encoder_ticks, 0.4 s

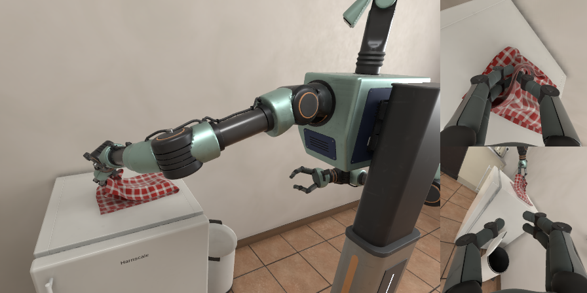R joints -38 5 117 91 -68 -54, 276 -33 924, 32 94 -12, 70 -15 70, 30, tips 0 -24 145, 12 23 147, -12 23 146. L joints -10 74 67 106 -31 95, 525 706 967, 74 6 -67, 50 -72 48, 0, tips 0 10 147, 12 -7 148, -12 -5 147. Torso joints 761. Camera -394 687 1419, 83 -43 -35, -44 -90 4
1613,2101,3384,3079,1272,1436,30,0,-24,145,12,23,147,-12,23,146,1935,2886,2810,3251,1696,3124,0,0,10,147,12,-7,148,-12,-5,147,761

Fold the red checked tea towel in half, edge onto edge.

1614,2099,3385,3077,1271,1437,30,0,-24,146,12,24,146,-12,23,146,1942,2858,2796,3183,1695,3154,0,0,-26,122,12,22,130,-12,21,131,761
